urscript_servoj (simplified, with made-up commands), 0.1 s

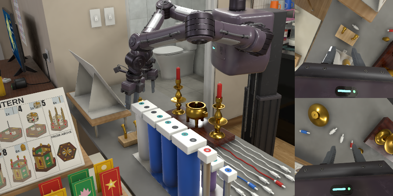R joints 112 43 -128 110 -66 8 93, 443 -223 146, -3 -4 -100, -86 50 0, 46. L joints 110 23 -118 87 -62 16 -70, 567 85 211, 12 -12 -98, -71 -71 0, 44. Torso joints 739. Base. Camera 665 1242 733, -13 -91 -39, -98 17 -5
right: servoj([1.9523, 0.7496, -2.2316, 1.9133, -1.1585, 0.1356, 1.6218])
right: rq_move(149)
left: servoj([1.9181, 0.4085, -2.0517, 1.5153, -1.0744, 0.2736, -1.2186])
left: rq_move(153)
set_torso([0.739])
set_base([0.000, 0.000, 0.0000])

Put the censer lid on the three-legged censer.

right: servoj([1.8928, 0.8813, -2.2114, 1.8379, -1.1797, 0.0881, 1.4329])
left: servoj([1.9171, 0.4079, -2.0523, 1.5142, -1.0738, 0.2734, -1.2190])
set_base([0.000, 0.000, 0.0003])
